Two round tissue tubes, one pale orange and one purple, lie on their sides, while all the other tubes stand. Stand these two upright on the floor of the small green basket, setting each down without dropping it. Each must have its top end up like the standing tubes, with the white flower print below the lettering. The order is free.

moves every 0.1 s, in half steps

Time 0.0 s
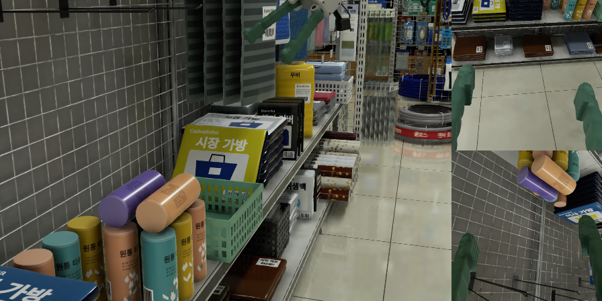C515 R519526537429566478547522415124e613472617 L640513312423553536549513586124e767474329

R500500500500500500460
R493508492496502499460
R483520476488506502460
R471534459480510503460
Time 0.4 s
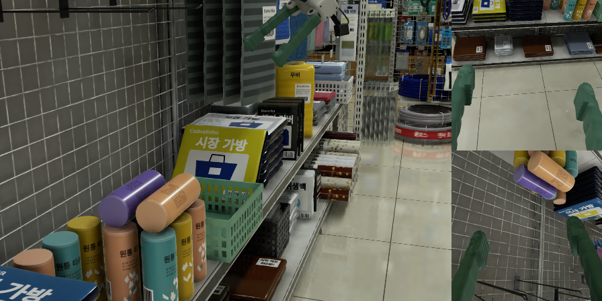C515 R516529534428565476545518412091e611473616 L640513312423553536549513586124e767474329

R460542444473512503468
R454548439469516502500
R454550439467518503500
R457548441468520505500
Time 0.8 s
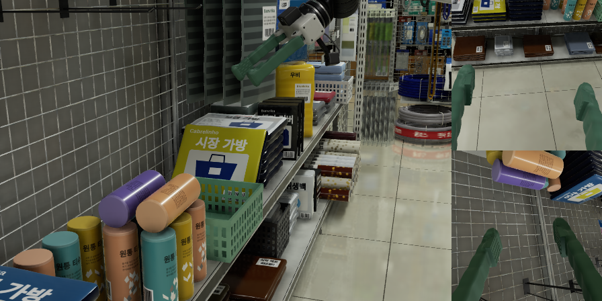C515 R507540521424558471534497406066e597485613 L640513312423553536549513586124e767474329

R460546444470522504500
R461544448470522504500
R463542451471522501500
R464540457471524501500
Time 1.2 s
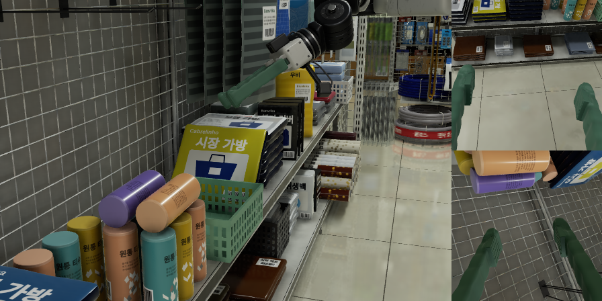C515 R498549510418551472518477404066e584501607 L640513312423553536549513586124e767474329

R466538456471526501500
R468538460473526501500
R468536462475526500500
R472534467477528499500e464564455
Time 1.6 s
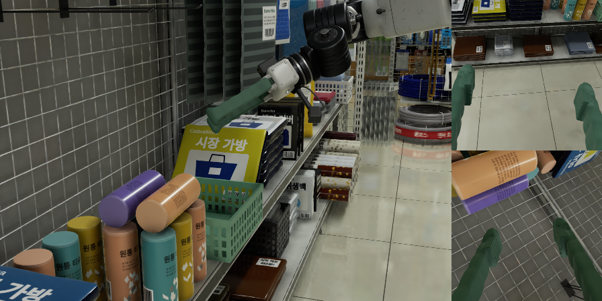C515 R491557502414546479499458409066e576517598 L640513312423553536549513586124e767474329

R473532469477528499500
R473528471476528498500
R477530474476530498500
R479528475478530497500
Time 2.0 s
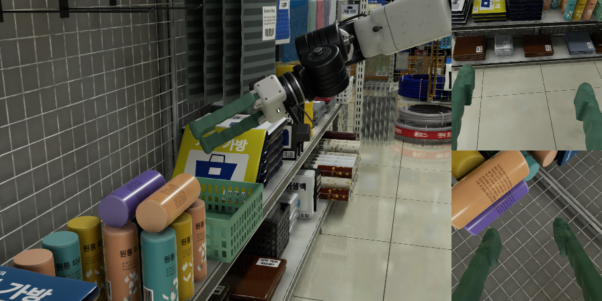C515 R486564496411545490480443420066e570530587 L640513312423553536549513586124e767474329

R480528479480530496500
R481524481480530496500
R482522483479530494500
R485522486481532494500
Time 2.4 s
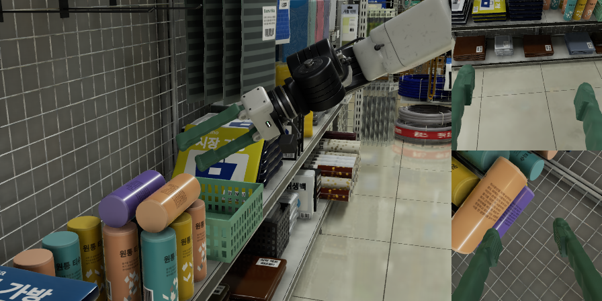C515 R482569492413548503461433437066e567544574 L640513312423553536549513586124e767474329

R487522487481532494500
R488520489481532494500
R489520491483532493500
R489518493483532493500
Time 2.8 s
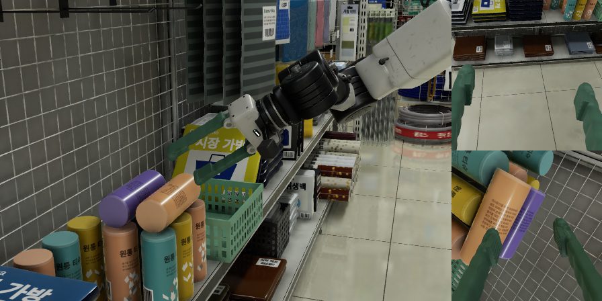C515 R479574490418555516444428458066e567555560 L640513312423553536549513586124e767474329

R489516493482532491500
R492516496484532491500
R493518498484532491500
R493516498484532491500
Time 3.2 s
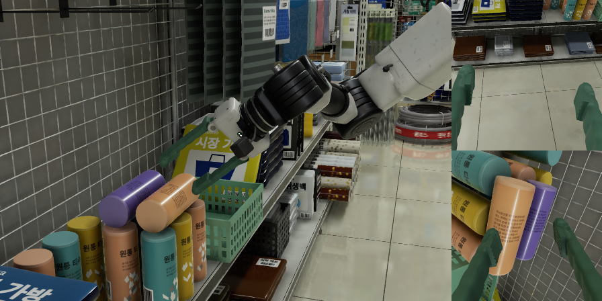C515 R477578489427563527432429482066e567560547 L640513312423553536549513586124e767474329

R496514499484530491500
R497512499484530489500
R496512501485532488500
R497512503485532488500
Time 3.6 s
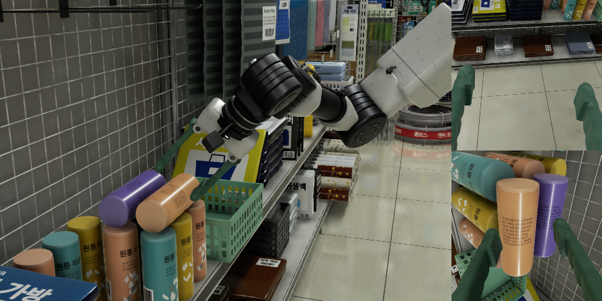C515 R476581489441573534424435507066e566561535 L640513312423553536549513586124e767474329

R499510504485532488500
R501510504488526489500
R501506502491520492500
R501504502494514496500
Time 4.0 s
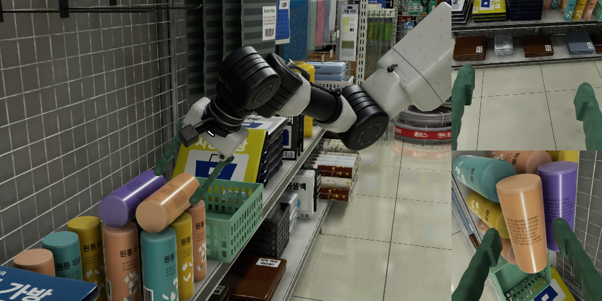C515 R477582490453580538423442526066e564561527 L640513312423553536549513586124e767474329

hold
hold
R498500501499498498500
R494506502497498492500
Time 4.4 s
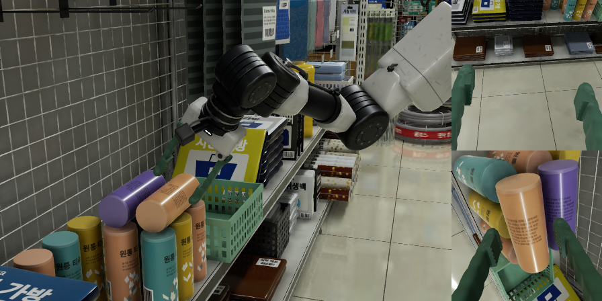C515 R476583490454581537422443527066e564560526 L640513312423553536549513586124e767474329

R487516506495500485500
R480526509492500475500
R478532510490500470500
R480536509490498472500
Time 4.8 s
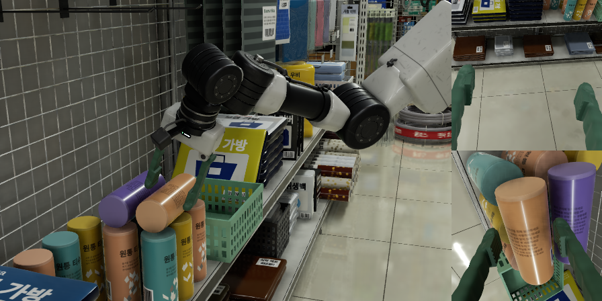C515 R472588492471590532413461530066e562558519 L640513312423553536549513586124e767474329

R484536508492498477500
R489532506494500483500
R491526505496500489500
R495516504
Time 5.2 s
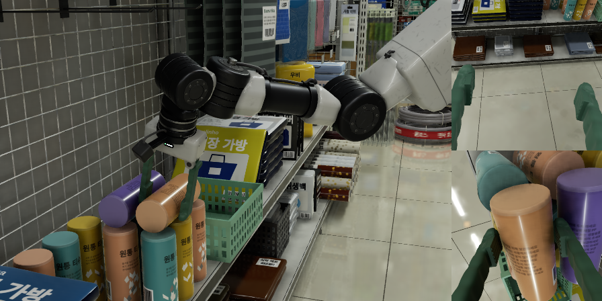C515 R470595494482594528409473531066e559553514 L640513312423553536549513586124e767474329

hold
hold
R500500500500500500489
hold
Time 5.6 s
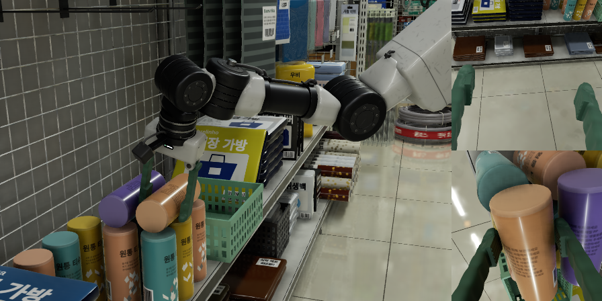C515 R470595494482594528409473531066e559553514 L640513312423553536549513586124e767474329

hold
hold
hold
hold
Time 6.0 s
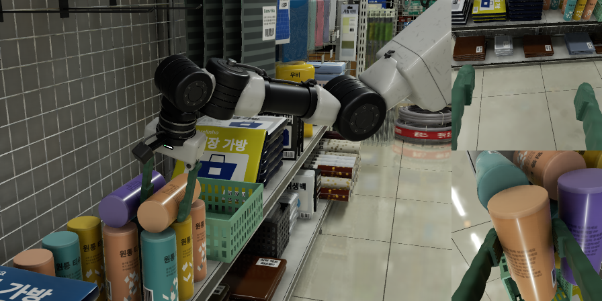C515 R470595494482594528409473531060e559553514 L640513312423553536549513586124e767474329

R500496500501500502500
R504482501501502508494
R510466505501502515500
R514456516498506524500
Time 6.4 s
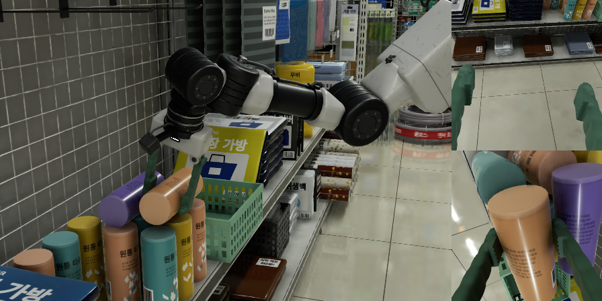C515 R471590494474592528412466532059e561556516 L640513312423553536549513586124e767474329

R516454528493510530500
R517464539487512530500
R517474543484514529500
R513482546484514529500
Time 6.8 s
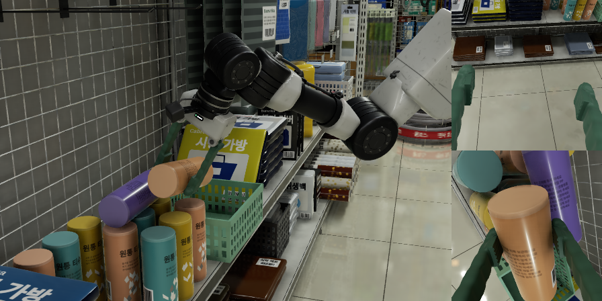C515 R475583502456587522425451544059e570566528 L640513312423553536549513586124e767474329

R512486549484514527500
R513490551480514528500
R513490552480514528500
R512492555480514528500
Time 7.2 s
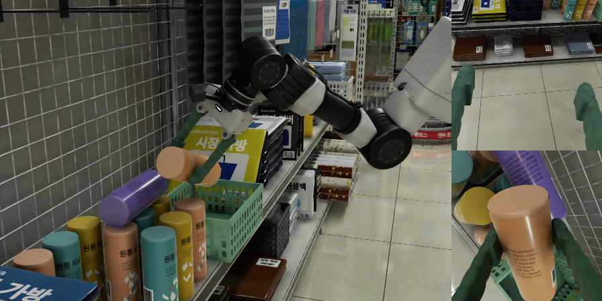C515 R477581513441579515441445559059e581575539 L640513312423553536549513586124e767474329

R510494556479516526500
R510496556479516526500
R511496558479516526500
R512496559479516526500
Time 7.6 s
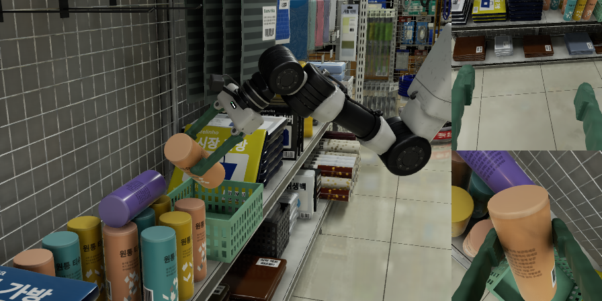C515 R480580526428569510459446574059e595581548 L640513312423553536549513586124e767474329

R512496561479516526500
R512498561479516526500
R511498564479516524500
R510500566479516524500
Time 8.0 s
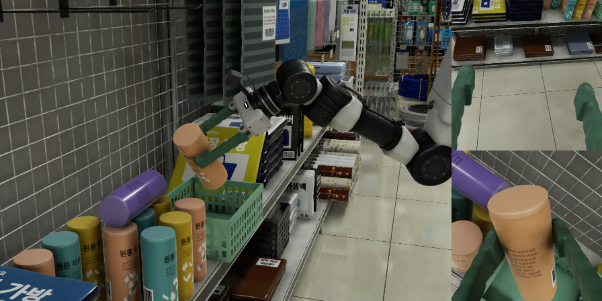C515 R482580539418556509478454586059e610587547 L640513312423553536549513586124e767474329

R510500568479518524500e559518482
R511502570479518524500e556514490
R512502572479518524500
R512504572477518525500
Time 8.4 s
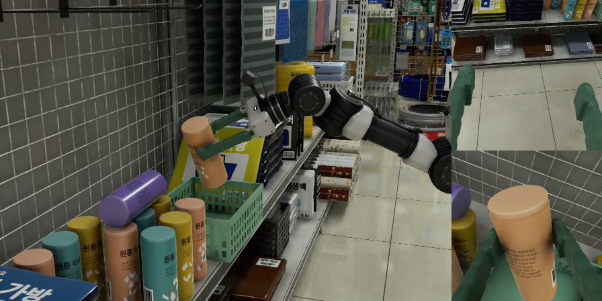C515 R484580554410542511496467594059e622591543 L640513312423553536549513586124e767474329

R512502572477516525500
R512504572476516523500
R510504575476518523500
R510506575477518520500
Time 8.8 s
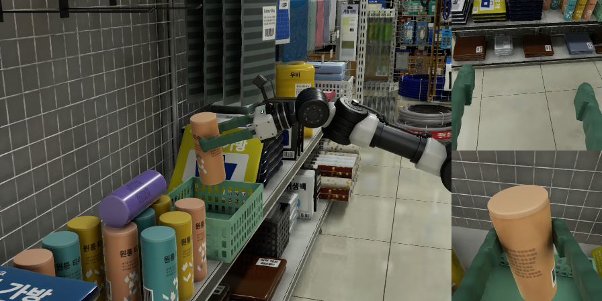C515 R486581570406529516513485598059e629592541 L640513312423553536549513586124e767474329

R512506572479516520500
R510506560480514517500e508502487
R506504542485510513500
R501502523494506506500
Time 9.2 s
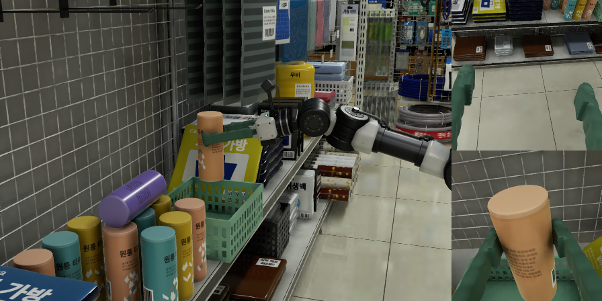C515 R488582582405521522522499598059e631592540 L640513312423553536549513586124e767474329

R501500508
R500498500500502500500
hold
hold
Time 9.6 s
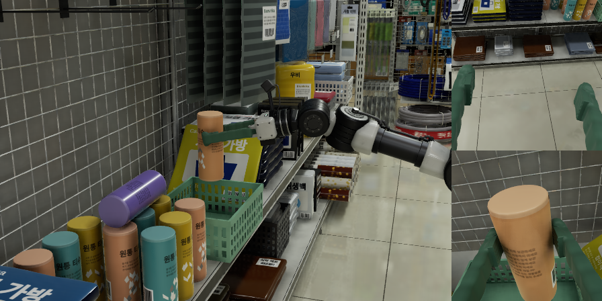C515 R488582582405521523523500597059e631592539 L640513312423553536549513586124e767474329

R501520502
R502542506
R504566505498500501500
R504582505
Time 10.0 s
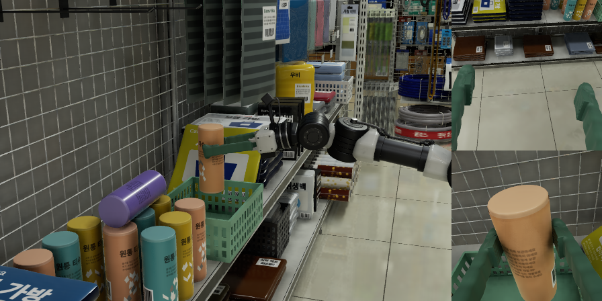C515 R488593583405521522523501597059e633592538 L640513312423553536549513586124e767474329

R504592505
R503590503
R503576501
R503556501e495502491
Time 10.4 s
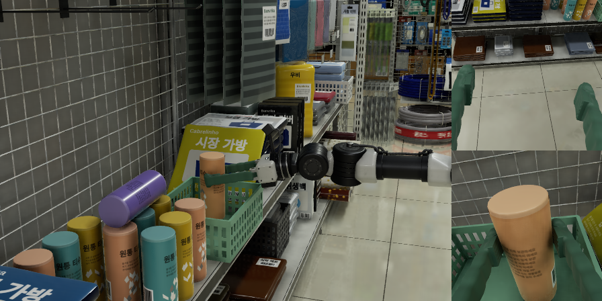C515 R489610583405520522523500597059e634592538 L640513312423553536549513586124e767474329

R501538502
R500524500
hold
hold
R499504498
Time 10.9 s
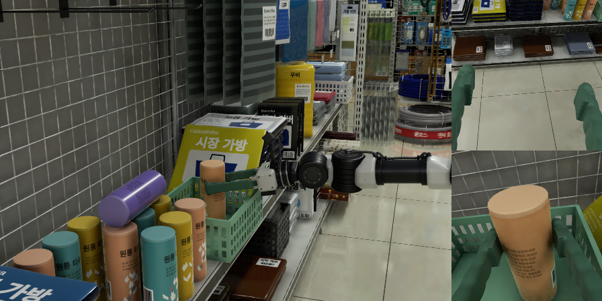C515 R489614584405520523523500597059e633593537 L640513312423553536549513586124e767474329

hold
R499504498500500500518
hold
hold
hold
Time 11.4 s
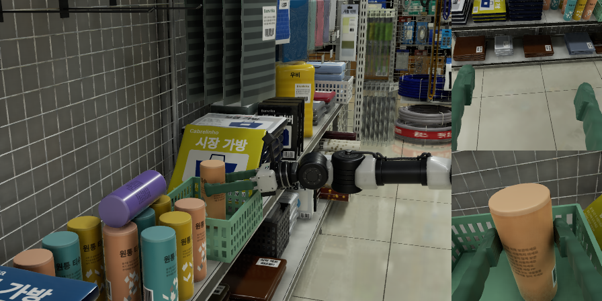C515 R489615583405520523523500597071e633593536 L640513312423553536549513586124e767474329

hold
hold
hold
Re507498521
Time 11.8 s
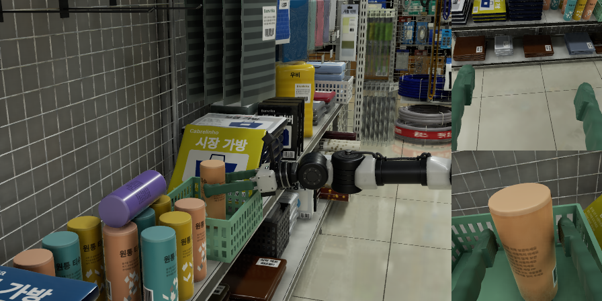C515 R488615583405520523523501597077e633593536 L640513312423553536549513586124e767474329

R501500502e513494540
Re516492547
Re514492548
Re514492548
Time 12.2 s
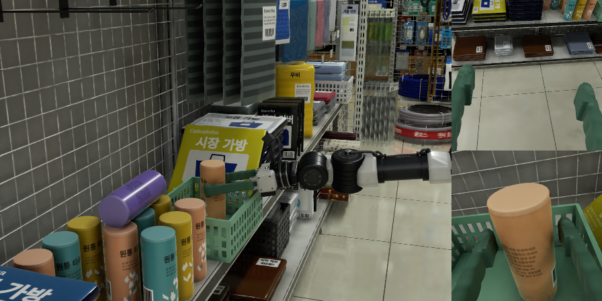C515 R489615584405520523523500597077e636591545 L640513312423553536549513586124e767474329

R511488496e523490543
R527472491e537492528
R542454482503496497500e551492514
R553436470506494494500e561492511
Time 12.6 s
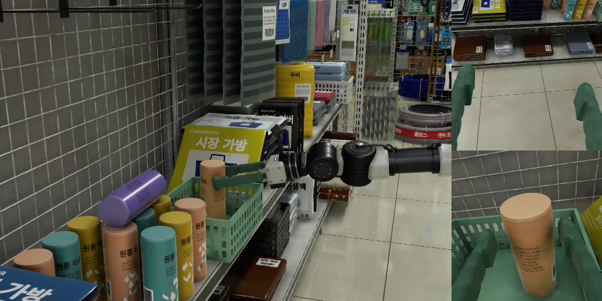C515 R495607581405522521522499598077e644589552 L640513312423553536549513586124e767474329

R549430458513490487500e554490516
R537434447519486481500e535488524
R515444444525484479500e506488532
R498458444526482477500
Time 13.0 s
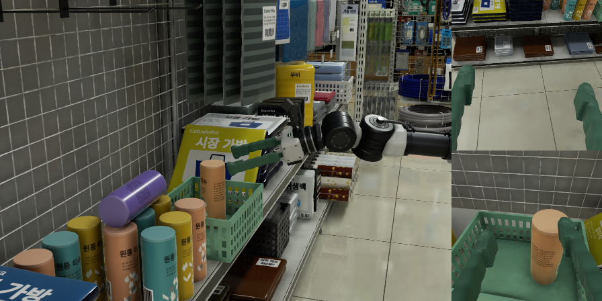C515 R502594569407532516511482598077e651587557 L640513312423553536549513586124e767474329

R485470444524482477500
R478476446524482477500
R474480448524482477500
R471482446523482475500
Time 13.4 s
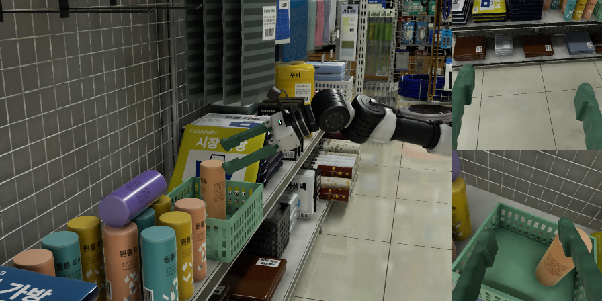C515 R497589558411545511494464593077e641585564 L640513312423553536549513586124e767474329

R471486444525484475500
R468488443525484475500
R466488444523486475500e406502472
R466488442523486475500
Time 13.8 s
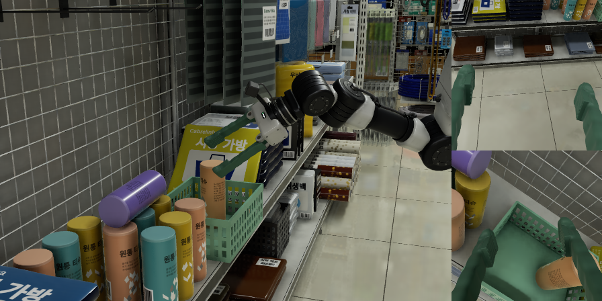C515 R490587546420558511476451584077e623584565 L640513312423553536549513586124e767474329

R464492438523484473500
R463492439525484473500
R462492437525486475500
R460492437525488475500
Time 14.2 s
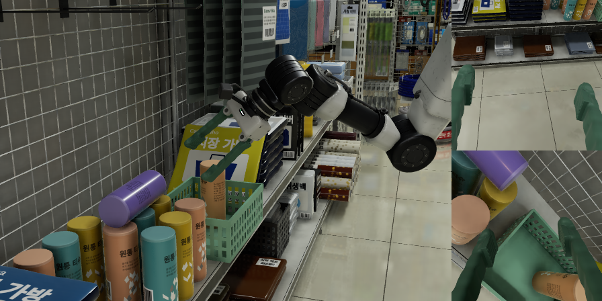C515 R482585533430570516458442570077e601582555 L640513312423553536549513586124e767474329

R458492438523486473500
R457494436523486473500
R459496434525486475500
R458494438525488475500
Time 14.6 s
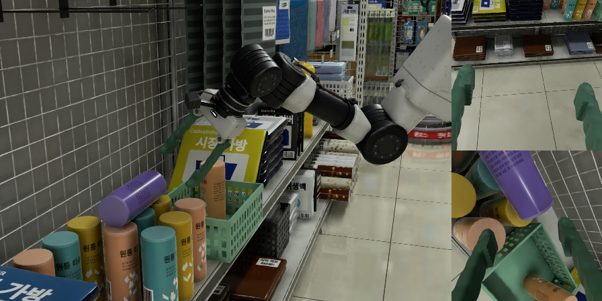C515 R473584519443578524440440553077e581573544 L640513312423553536549513586124e767474329

R456494437523488473500
R455496435523488473500
R457496434523488475500
R457496436524488477500
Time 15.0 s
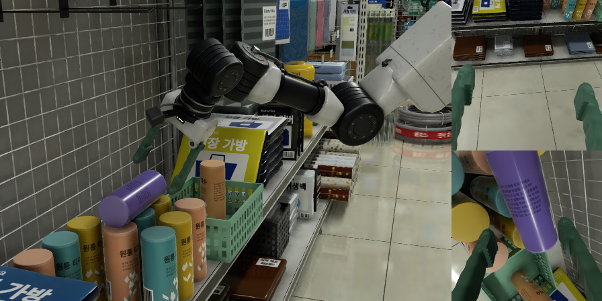C515 R464583506456583534425445537077e563559530 L640513312423553536549513586124e767474329

R461496446521490480500
R469498458516492484500
R482500472507494489500
R492500490
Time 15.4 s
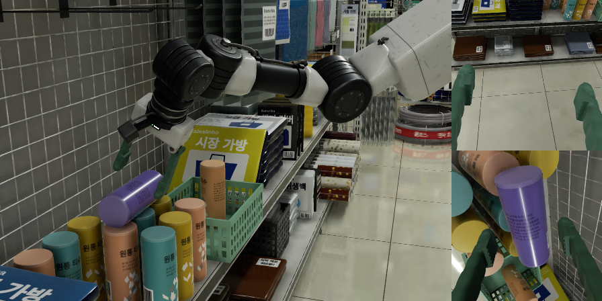C515 R458582498464583541418450528077e553544519 L640513312423553536549513586124e767474329

hold
hold
R498504501500500500500
R489518504497500492500
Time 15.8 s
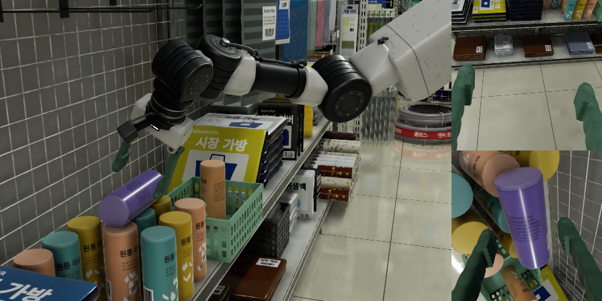C515 R458583498464584541418451528077e553544519 L640513312423553536549513586124e767474329

R480532509495500485500
R477542512493500479500
R479544511493500479500
R484538510492500484500e480446473
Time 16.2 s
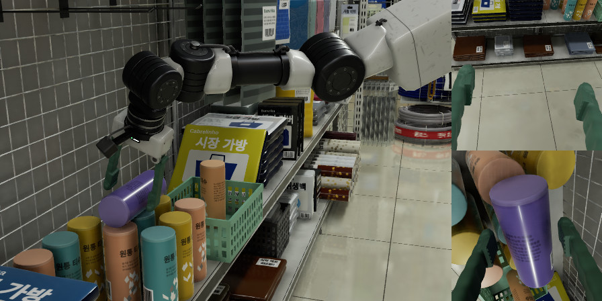C515 R453592501477590537412465531077e548533514 L640513312423553536549513586124e767474329

R487532506494500489500e487456475
R492522503
hold
hold
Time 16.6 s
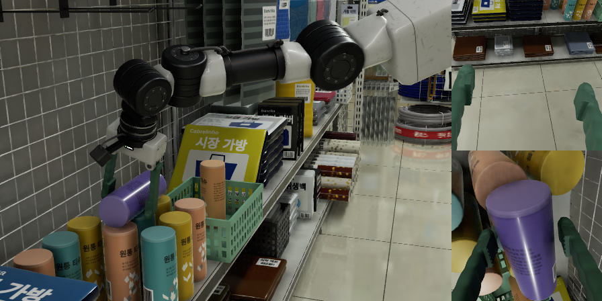C515 R452595501480591535410469531077e546527510 L640513312423553536549513586124e767474329

R498500501500500500477
hold
hold
hold
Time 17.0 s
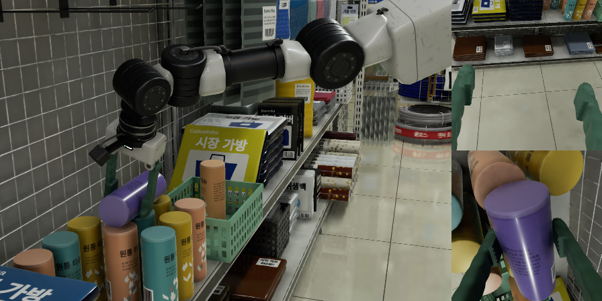C515 R452595501480592535410469531060e546526510 L640513312423553536549513586124e767474329

R501500502
hold
hold
R504488501499500504494
